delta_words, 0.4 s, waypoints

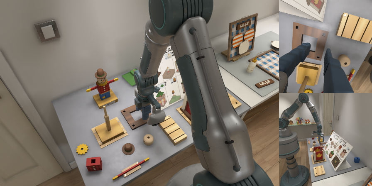R 21 777 577, 0 100 1, 47 0 -88, 45. Base. Camera 852, 0 73 68, 100 1 0

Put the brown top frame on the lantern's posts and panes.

R left 4 down 64 away 1 ccw 1 B500500500
